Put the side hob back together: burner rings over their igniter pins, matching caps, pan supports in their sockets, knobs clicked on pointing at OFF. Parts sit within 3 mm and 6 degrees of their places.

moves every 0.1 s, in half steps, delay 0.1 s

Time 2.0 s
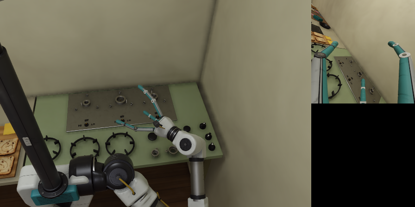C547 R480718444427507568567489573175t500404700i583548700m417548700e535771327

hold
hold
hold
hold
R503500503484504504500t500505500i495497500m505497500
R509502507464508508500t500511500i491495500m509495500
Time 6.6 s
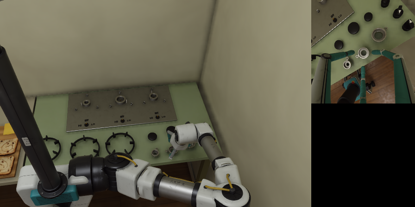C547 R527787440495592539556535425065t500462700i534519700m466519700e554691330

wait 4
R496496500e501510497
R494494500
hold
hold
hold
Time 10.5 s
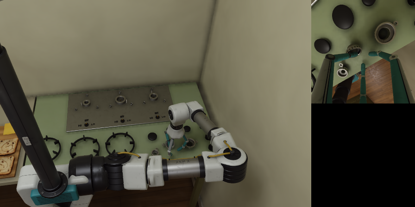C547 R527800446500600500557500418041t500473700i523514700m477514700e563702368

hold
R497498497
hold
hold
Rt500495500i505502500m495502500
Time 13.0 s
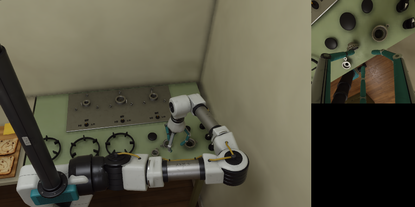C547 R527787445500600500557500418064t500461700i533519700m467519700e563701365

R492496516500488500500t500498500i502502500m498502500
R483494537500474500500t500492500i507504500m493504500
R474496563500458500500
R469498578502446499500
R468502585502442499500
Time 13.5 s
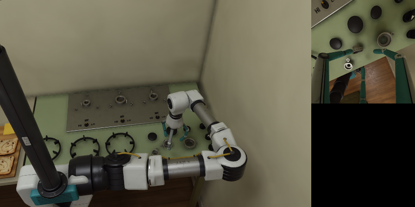C547 R525787452500600500569500428078t500454700i539523700m461522700e564704371

R469506582502444499500
R476514557502458499500
R485520532502474499500
R495520509
R498514501
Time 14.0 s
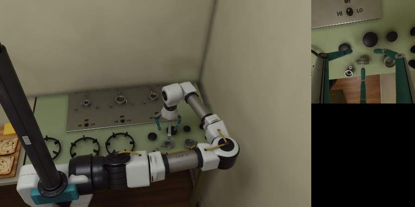C547 R520790465500600500588500452080t500454699i540523700m460523700e562713386

R498510505
R496506510
R496502517
R496498521
R497498525500500500500
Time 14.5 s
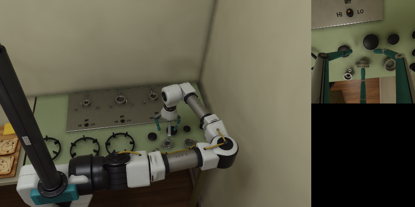C547 R520792467500600500588500453080t500454699i540523700m460523700e562714388

R497498525
R497500525
R497502525
R496506523
R496508523
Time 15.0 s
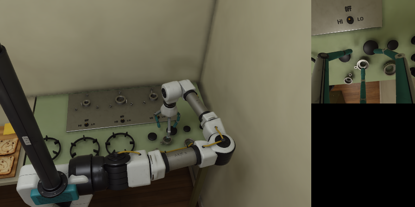C547 R520793473500600500588500453080t500454699i540523700m460523700e561717393

R498510522
R498510520
R499508513
R498500505
R497484499
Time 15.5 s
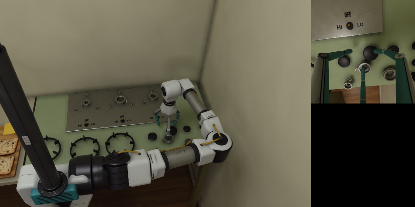C547 R520795477500600500588500453080t500454699i540523700m460523700e559719397

R497466497
R497448497
R498438496
R499450498
R499468498
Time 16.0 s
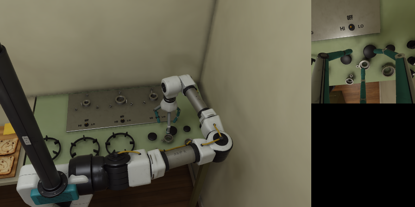C547 R519787477500600500588501453080t500454699i540523700m460523700e559719397

hold
hold
hold
R501500476500508500500t500503500i497499500m503499500
R503506454500516500500t500505500i496498500m505498500
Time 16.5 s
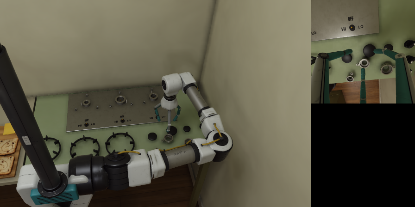C547 R520785477500600500588500453080t500454699i540523700m460523700e559718397

R507520432500526500500t500505500i496498500m505497500
R509534427500530500500t500501500i499499500m501499500
R508552441500528500500t500509499i488493498m512493498
R505564459498520501500t500502500i498499500m502499500
R502560478498512501500t500508499i491495498m509495498
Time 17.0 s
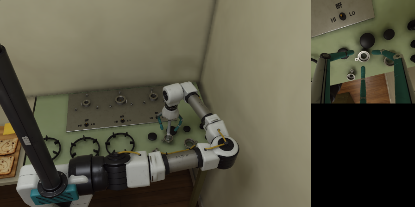C547 R521792465500600500579500439058t500463699i530518699m470517699e562713387

R500548489t500498501i504502501m495503501
R498528496
Ri505503501
Rm498501500
Rt500502500i499499500m502499500
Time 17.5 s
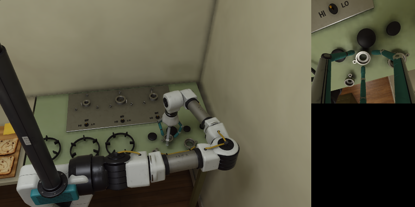C547 R522800464500600500577500436064t500462700i533519700m467519700e562713386

Rt500506499i493496499m507496499
Rt500503500i498499500m502499500
Rt500505500i496498500m504497500
Rt500505500i496498500m504498500
Rt500506500
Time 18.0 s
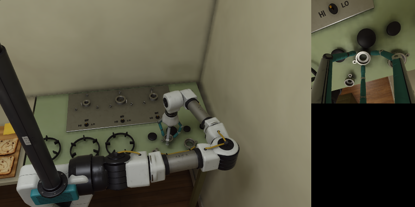C547 R522800464500600500577500436053t500468700i529517699m471516700e562713386

Rt500504500i496498500m504498500
Rt500509498i490494498m511494498
Rt500521493i473484491m527484490
Rt500530489i462478484m538478484
Rt500525492i467481487m533480487
Rt500521494i470483489m529481489
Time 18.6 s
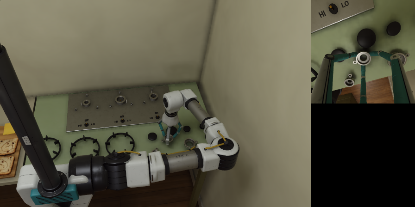C547 R522800464500600500577500436044t500474698i525515699m475515699e562713386

Rt500519494i472483489m528481489
Rt500518495i473484490m527482490
Rm526483490
Rt500521494i471484489m530482488
hold
R497486503502506499500
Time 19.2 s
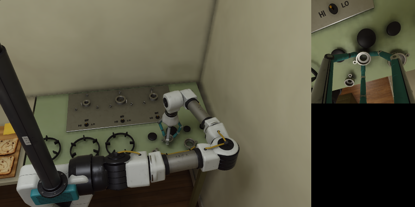C547 R522800464500600500577500436044t500473698i525515699m475515699e562713386

R493466514502514499500
R487448542500532500500
R477442581500550500500
R468448617500568500500
R463460636500578500500e452560630
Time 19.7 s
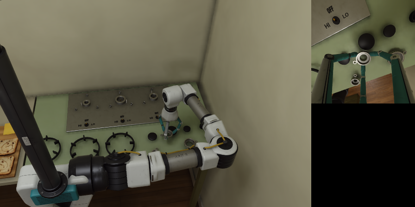C547 R520793470500600500567500425044t500474698i525515699m475515699e561716391

R460470644499584498500e439550637
R460476646501586497500
R459482649501588497500
R461486648502588499500
R461492648502588499500i470483489m531482488
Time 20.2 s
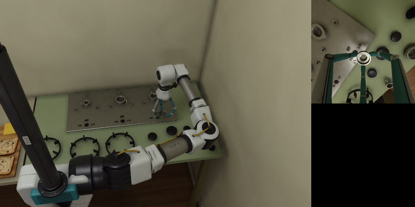C547 R513788499500600499515500401044t500474698i525515699m475515699e549726418

R460496646502586499500
R461502643501582497500
R462506639503576497500
R468514617503566497500
R477522581504550498500
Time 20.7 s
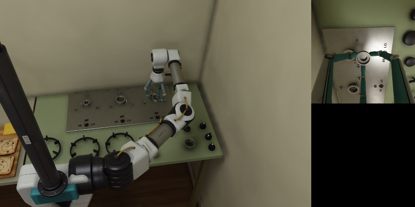C547 R505788530499600499456499410044t500474698i525515699m475515699e526727443

R488524546504532498500
R497516519
hold
hold
R498498496502500499500
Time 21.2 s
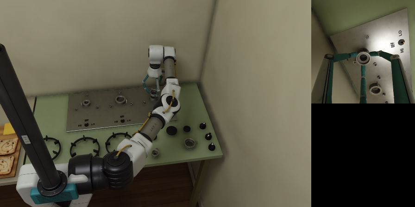C547 R502792541500600500436500423044t500474698i525515699m475515699e514725451

hold
hold
hold
R495500498
R495504498
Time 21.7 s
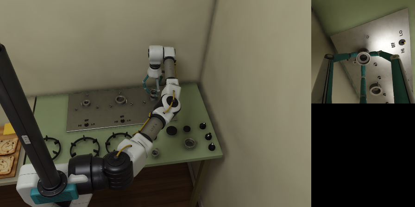C547 R502792541500600501436500423044t500474698i525515699m475515699e514726451

R495508498t500520495i470484489m531483488
R497510497
R497510497
R497510497
R497510497500500500500
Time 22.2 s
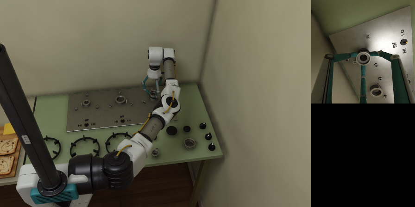C547 R502794541500600501436500423044t500473698i525515699m475515699e514727451

R498510496t500519495i471485489m530484488
R498510496
R498508496
R498506496
Rt500520495i469484489m531483488
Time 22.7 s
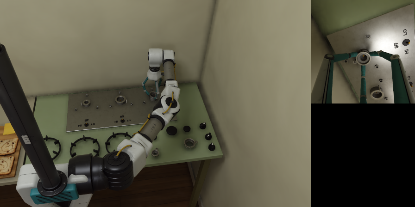C547 R502797541500600500436500423044t500473698i525515699m475515699e513728451

hold
Rt500521494i469484488m532482487
R498498496500500500500m531483488
hold
Rt500510498i484492496m516491496
Rt500500501i500500501m501500500
Rt500499500i501500500m499501500
Rt500499500i501501500m499501500
R498500496t500498499i501501499m499501499
Rt500498500i502501500m499501500
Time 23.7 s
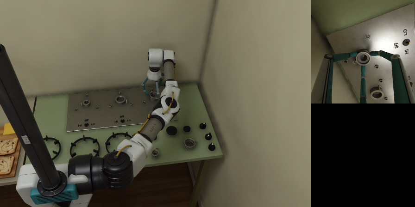C547 R502797541499600500436500423048t500471699i526516699m473516699e513728451

Rm499501500
Rt500499500
R499484492t500494500i505502500m495502500
R504460483501496497500t500488500i510505500m490505500
R516444459505492496500
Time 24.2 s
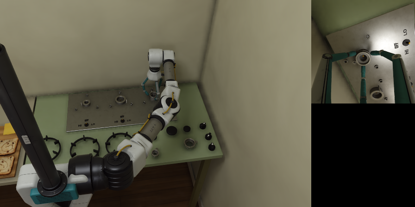C547 R502797541500600500436500423058t500465699i531518699m469518699e513728451

R533440422508488493500
R551450386511484489500t500498500
R561462363512482487500
R563472353512480487500
R563478349511478485500
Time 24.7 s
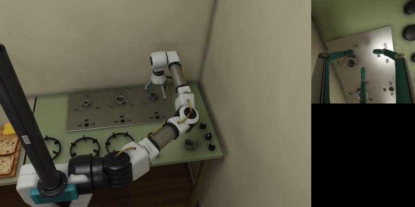C547 R511787524506599508444510417074t500457699i538522699m462522699e533728437

R563482349509476485500
R563486349508476484500
R563490349508478484500
R563494349508478484500
R563496349508478484500
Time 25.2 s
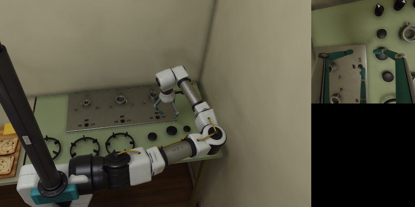C547 R526784494516597518460523411075t500457699i538522699m462522699e555722407

R563500349508478482500
R564502351508480482500e522410322
R563506353508480482500e505410323
R557510364507482484500
R546516386505484487500
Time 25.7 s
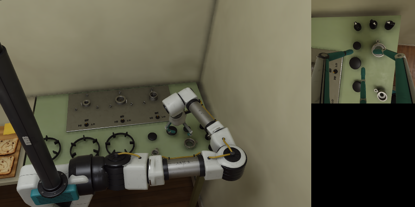C547 R539785468524593526476532409075t500457699i538522699m462522699e564705371

R531516418503488490500
R516512455
hold
hold
hold
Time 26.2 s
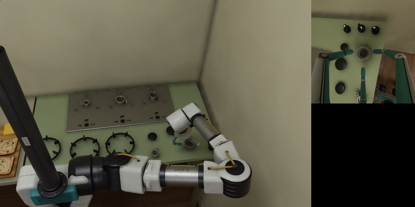C547 R546787452528591531485536408075t500457699i538522699m462522699e561695352

hold
R507504508490500508500
R515510515480500519500
R521520526468500528500
R525526529462500535500
R520536528461500537500
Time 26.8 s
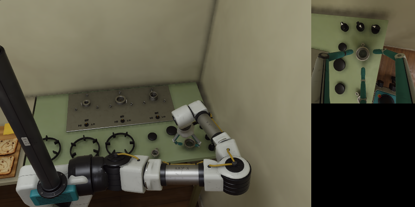C547 R547789453521595522483526405075t500457699i538522699m462522699e562696356

R518542523464500534500
R510542513476500525500t500500501
R504536505t500502501i498499501m502499501
R499522498495500504500t500506500i493496500m507496500
Rt500502500i498499500m501499500
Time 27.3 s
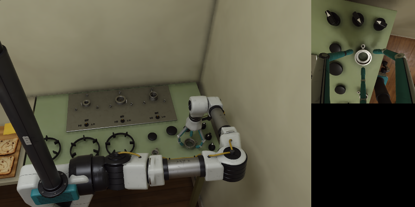C547 R550798456500600500480500402074t500457700i538522699m462522699e564704370

Rm499500500
Rt500498500
hold
Rt500503500i498499500m503499500
Rt500505500i496498500m505498500
Rt500505500
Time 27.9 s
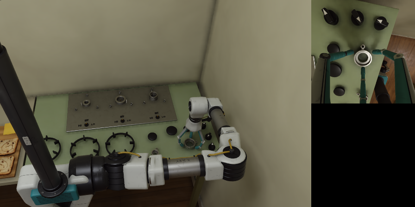C547 R550800456500600500480500402069t500459700i535520699m464520700e564704371

Rt500505500i496498500m504497500
Rt500505500i496498500m504497500
Rt500507499i492495499m508495499
Rt500521494i474485492m527484492
Rt500533489i459476484m542476483
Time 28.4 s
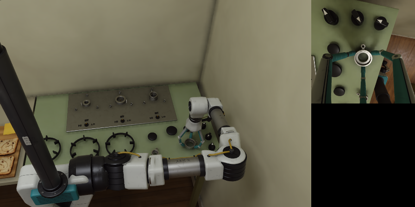C547 R550800456500600500480500402056t500466700i530517699m470518700e564704371

Rt500529491i463478486m538478485
Rt500524493i468480488m533480488
Rt500521495i471481490m530482490
Rt500519496i473483491m528483491
Rt500518495i474484491m527484491
Rt500518496i474485492m526484492
Rt500517496i475485492m525485492
R493484503500502500500i474485492
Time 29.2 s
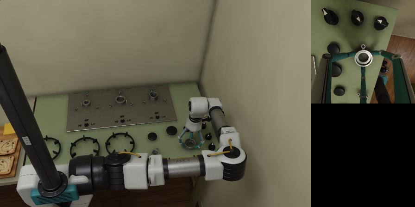C547 R550800456500600500480500402054t500468698i529517699m471517699e564704371

R482462509500506500500
R458444530500512500500
R426438556500518500500
R398444578500522500500
R382454592500524500500
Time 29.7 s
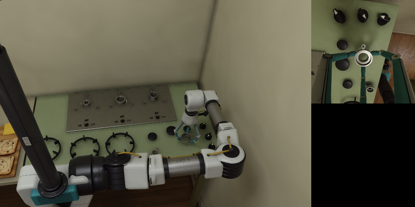C547 R542792462500600500473500404054t500468698i529518699m471517699e564706374

R375464596500526500500
R372470598500526500500
R372478598500528500500
R370482601502528499500e442554638
R370484599502528499500m526486492e434542633
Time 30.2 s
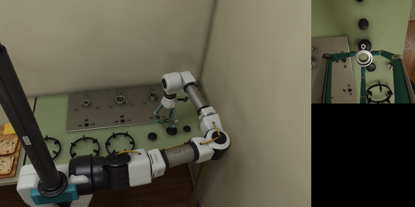C547 R517786482500600499456499410054t500468698i529517699m471517699e558720400

R370486599502528499500
R370490599500528500500
R372494598500528500500
R372496600500528500500
R372498598502528499500
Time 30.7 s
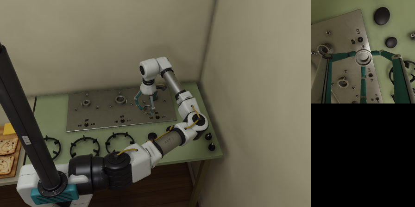C547 R494784501499600499441499420054t500468698i529517699m471518699e542728428

R372502598502526499500
R372504598502526499500
R373510597502526499500
R378516593502524499500
R397524577502520499500
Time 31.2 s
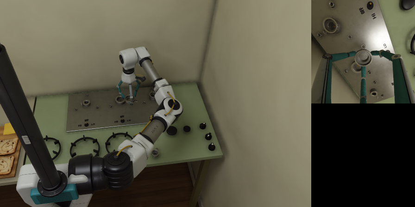C547 R465786524499600499425499434054t500468698i529517699m471518699e516729449

R425532554504516498500
R456530531504512498500
hold
hold
hold
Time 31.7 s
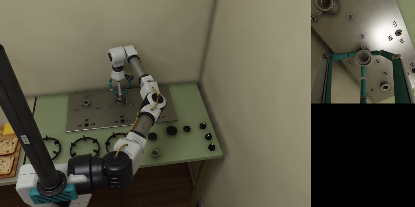C547 R453791533500600499419500441054t500468698i529517699m471518699e499729457

R499498498
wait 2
R497502497
R495506498501500502500
R495508498
R497510497
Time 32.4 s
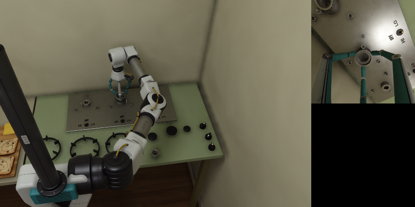C547 R453792534500600500419500441054t500468698i529517699m471518699e499730457

R498510496
R498510496
R497510497
R497512497
R497512497
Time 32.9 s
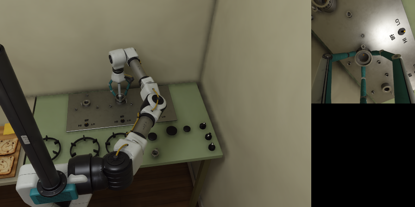C547 R452795534499600500419499441054t500468698i529517699m471518699e499731457

R498510496
Ri473486491m526486491
hold
R499500498
Rt500518496i471485491m528485491
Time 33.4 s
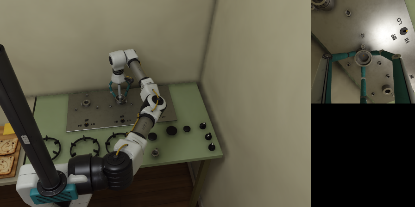C547 R452797534499600500419499441054t500468698i529517699m471518699e499732457

Rt500519496i470484490m529484490
hold
Rt500510498i484492496m515492496
Rt500500499i500500501m500500501
Rt500499500i501500500m499501500
Rt500499500i501501500m499501500
Rt500498500i501501499m499501499
Rt500498500i502501500m498501500
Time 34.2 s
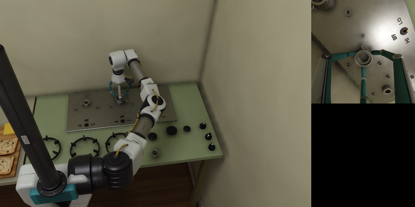C547 R452797534499600500419499441059t500466698i532519699m469519699e499732457

Rt500498500
hold
R501484493500496500500t500496500i502501500m497501500
R505462485500492500500t500496501i502501500
R518444460503480501500
R536440425505466502500
R557448390505454502500t500505500i496497500m504497500
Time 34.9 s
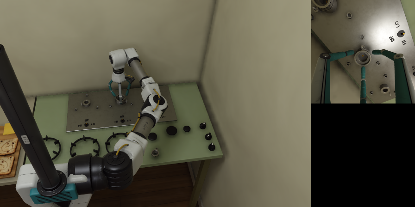C547 R453793532499600500421499438068t500460699i534520699m466521699e502731456

R570460370507448501500
R573470362507444501500t500505500
R573478358506442500500t500504500i496498500m504497500
R573482358506440500500t500512498i485492497m515491497
R573486358506438500500t500503500i497498500m503498500
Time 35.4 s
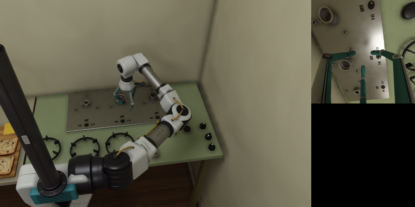C547 R467785508497600506448504415056t500466699i530517699m470517699e529731440

R573488358506438500500t500496501i504502501m496502501
R573490358506438500500
R573492358507438497500
R572494358507440497500m499501500
R572498358509440496500
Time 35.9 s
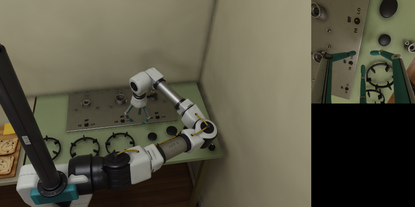C547 R482783480495599511489510401055t500466700i529517700m471517700e551725414

R572500358509442496500
R572502360509444496500
R571504361508446494500e521392297
R563508375507450495500
R551514397507456497500
